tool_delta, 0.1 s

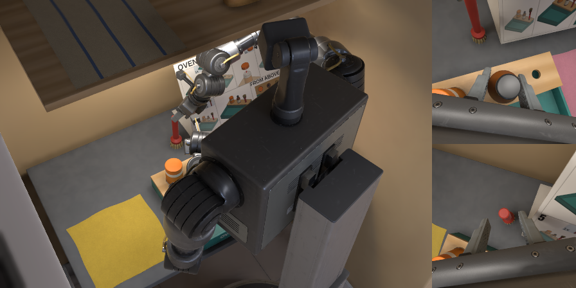R -111 1309 1222, -48 84 24, 45 0 89, 50. L -35 1350 1105, -3 80 59, 100 0 6, 45. Base. Camera 2306, 1 77 64, 100 -1 0

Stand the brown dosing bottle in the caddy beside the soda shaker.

R500500500 L499500501500500500490
